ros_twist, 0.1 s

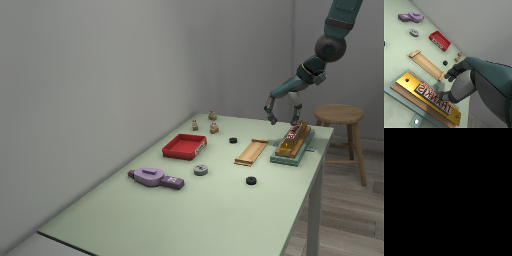R 359 -320 84, 2 2 -100, 63 -78 0, 40, tips 15 20 124, 21 75 126, 4 75 125. Base. Camera 917 450 473, -31 -87 -39, -92 37 -10

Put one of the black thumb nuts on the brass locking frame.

twist: {linear: {x: 0.171, y: -0.175, z: 0.000}, angular: {x: -0.05, y: 0.01, z: 0.06}}
gripper: {position: 0.042}
thumb: {thumb_x: 0.000, thumb_y: 0.000, thumb_z: 0.000}
index: {index_x: 0.000, index_y: 0.000, index_z: 0.000}
middle: {middle_x: 0.000, middle_y: 0.000, middle_z: 0.000}
cmd_vel: {linear: {x: 0.000, y: 0.000}, angular: {z: 0.00}}
